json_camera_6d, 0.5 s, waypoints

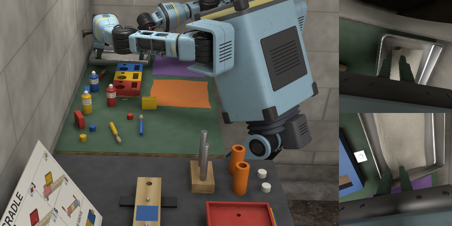R -137 -279 2156, -15 62 77, 2 -78 63, 18. L -342 -286 2153, -16 62 77, 4 -78 63, 18. Base. Camera 898, 3 -86 -50
{"right": {"position": [-0.137, -0.279, 2.156], "rotation": [-0.988, -0.111, -0.103, 0.022, -0.778, 0.628], "gripper": 0.018}, "left": {"position": [-0.342, -0.286, 2.153], "rotation": [-0.987, -0.127, -0.098, 0.038, -0.777, 0.628], "gripper": 0.018}, "base": [0.000, 0.000, 0.000]}

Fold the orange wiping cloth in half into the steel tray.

{"right": {"position": [-0.132, -0.323, 2.120], "rotation": [-0.989, -0.110, -0.102, 0.022, -0.778, 0.628], "gripper": 0.056}, "left": {"position": [-0.337, -0.328, 2.117], "rotation": [-0.987, -0.126, -0.099, 0.037, -0.776, 0.629], "gripper": 0.057}, "base": [0.000, 0.000, 0.000]}
